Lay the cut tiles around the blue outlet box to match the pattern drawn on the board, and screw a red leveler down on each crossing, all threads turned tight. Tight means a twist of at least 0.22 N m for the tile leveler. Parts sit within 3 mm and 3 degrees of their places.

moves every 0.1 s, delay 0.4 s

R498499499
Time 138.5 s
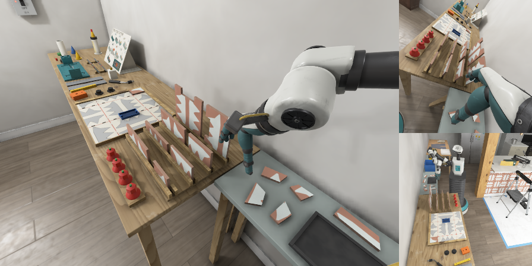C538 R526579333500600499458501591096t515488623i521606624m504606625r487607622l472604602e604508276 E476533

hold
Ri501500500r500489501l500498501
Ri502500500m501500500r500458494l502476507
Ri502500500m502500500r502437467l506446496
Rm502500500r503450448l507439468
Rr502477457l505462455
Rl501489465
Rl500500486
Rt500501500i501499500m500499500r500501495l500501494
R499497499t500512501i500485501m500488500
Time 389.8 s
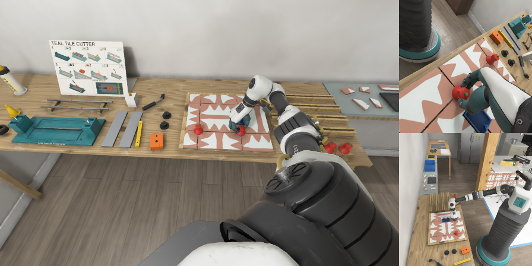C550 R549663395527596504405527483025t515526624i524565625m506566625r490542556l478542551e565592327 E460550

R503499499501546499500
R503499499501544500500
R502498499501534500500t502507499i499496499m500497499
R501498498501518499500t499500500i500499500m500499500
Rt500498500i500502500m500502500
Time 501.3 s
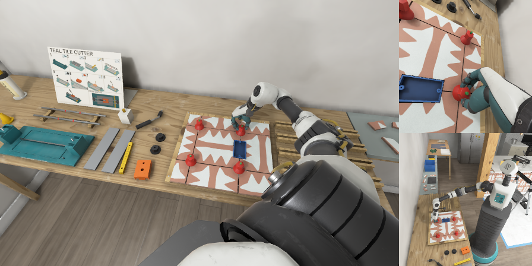C550 R549663396522596484420527553021t508529623i525564625m505566624r490543556l478542551e577592319 E460550

R499498499501508498500
R499498499501508499500t522529488i496485495
R500498499500508499500
R499498499500508499500
R499498499500508498500i496484494
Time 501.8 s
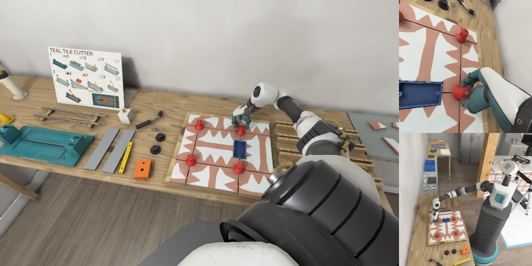C550 R550663396520596481425527561020t507529623i525564625m505566624r490543556l478542551e578592319 E460550

R499498499501508499500
hold
R500498499500504499500
hold
Ri495484494
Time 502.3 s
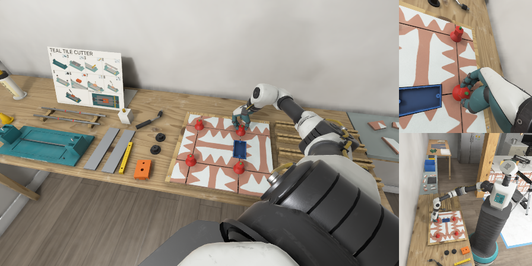C550 R549663396518596480432527568020t506530623i525564625m505565624r490543556l478542551e579591318 E460550

hold
Rt513518495i497490497m500493498
R499498499501501498500t503503500i500498500m500499500
Rt500498500i501502500m500502500
Rt501496500i500504500m500504500
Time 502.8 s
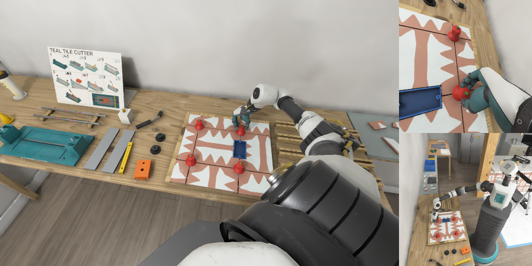C550 R550663396517596479434527570020t506530623i525563625m505565624r490543556l478542551e579591318 E460550

R500499499500500499500t503491500i500508500m500508500r500499501l500499501
R500498499500499499500t508487501i499512500m500512501r500499502l500500503
R499495499500496500500t508491501i499510500m501506501r500498506l500499503
R499488499500490500500t506496501i499504500r500499504l501498506
R499480498500484500500t503500500i499500500r500499507
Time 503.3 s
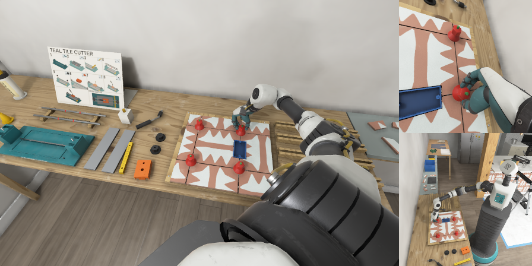C550 R550663396518596479435527571025t504527623i526566625m505568624r490543556l478542551e579591318 E460550

R499472498500478500500t502501500r500499505l500500503
R501472496500474499500t501491500i499509500m500510500r500499503l500500502
R507477493500471499500t501479500i500521500m500522500r500500501
R514488488499468498500t500479500i500518500m500521500r500500501
R524499482500463497500i500512500
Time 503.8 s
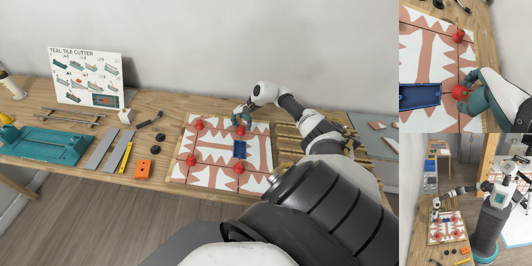C550 R550660396521596482426528561046t514516624i524577625m506576625r490541562l479539557e580589319 E460550

R531506478501458497500t500495500i500505500
R536508475501453499500
R535506476501450502500
R532504476502449505500
R529501477503449508500
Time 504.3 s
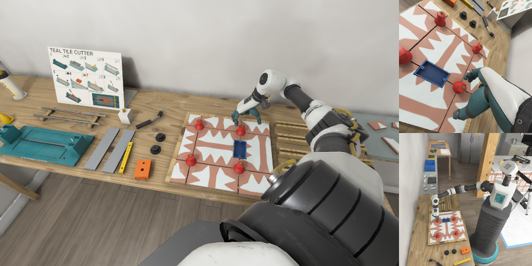C550 R555652393529595496406530516087t515495624i524596625m506598625r490540566l478539559e582585320 E460550

R526499477503449512500
R523496479504450515500
R519494479505451517500
R515490479507452519500
R512487479508453522500
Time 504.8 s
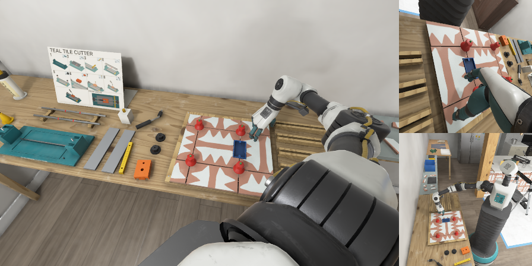C550 R572655383516596522424526441090t515494624i524599625m506599625r490540566l478539559e588580317 E460550

R510484479508454524500
R508481479509456526500
R505478479511458528500
R504474479512459529500
R503472480512461529500
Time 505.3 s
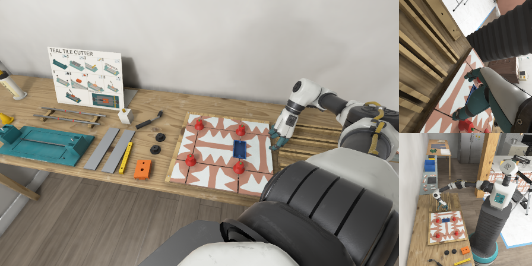C550 R579652373465590524486521403090t515494624i524599625m506599625r490540566l478539559e592574315 E460550

R502473481512466528500
R500475483511471525500
R500479486509478520500
R499484490506485514500
R498490493504493507500
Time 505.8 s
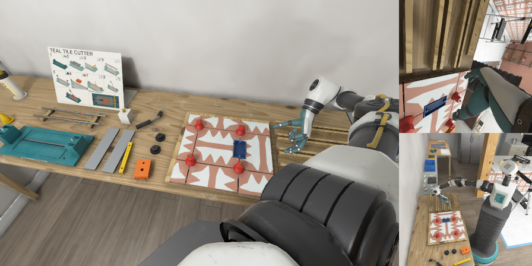C550 R582641364419559495538545419090t515494624i524599625m506599625r490540566l478539559e594568315 E460550

hold
R497496496500499500500
hold
hold
hold
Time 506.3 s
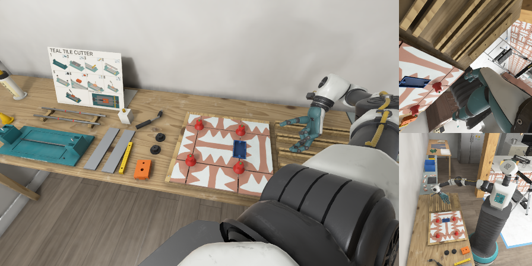C550 R583632358410534472544568441090t515494624i524599625m506599625r490540566l478539559e594566315 E460550

R498497496
hold
hold
hold
hold
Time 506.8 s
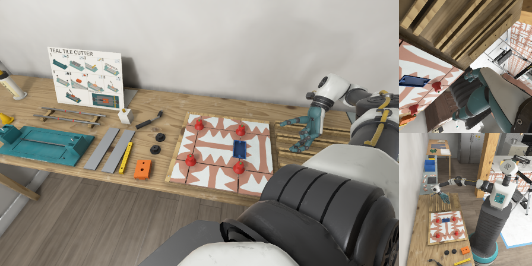C550 R583632358410534471544568442090t515494624i524599625m506599625r490540566l478539559e594566315 E460550

hold
hold
hold
hold
hold
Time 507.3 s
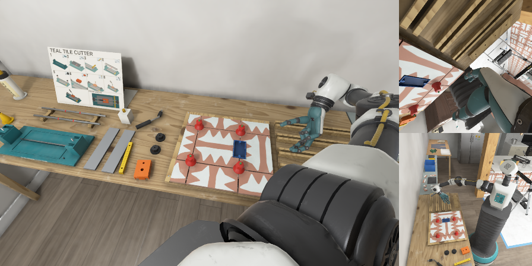C550 R583632358410534471544568442090t515494624i524599625m506599625r490540566l478539559e594566315 E460550

done
